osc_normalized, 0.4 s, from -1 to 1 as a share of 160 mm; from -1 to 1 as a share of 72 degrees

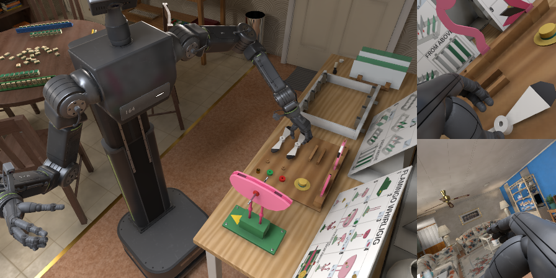R 345 -408 385, 67 70 -24, 73 -58 35, 81, tips 13 -10 103, 18 89 104, 3 90 105, -11 90 102, -24 88 86. L 424 500 53, -1 0 -100, -98 -22 1, 36, tips 12 -15 104, 20 -63 105, 5 -64 106, -8 -34 55, -18 -33 50. Base. Camera 868 -387 981, -54 47 -70, 69 73 -4

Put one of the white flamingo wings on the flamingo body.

[0.000, 0.000, 0.000, 0.000, 0.000, 0.000, -1.00, 0.000, 0.000, 0.000, 0.000, 0.000, 0.000, 0.000, 0.000, 0.000, 0.000, 0.000, 0.000, 0.000, 0.000, 0.000, -0.003, 0.009, -0.060, 0.000, 0.000, 0.000, 0.12, 0.000, 0.000, 0.000, 0.000, 0.000, 0.000, 0.000, 0.000, 0.000, 0.000, 0.000, 0.000, 0.000, 0.000, 0.000, 0.000, 0.000, 0.000]
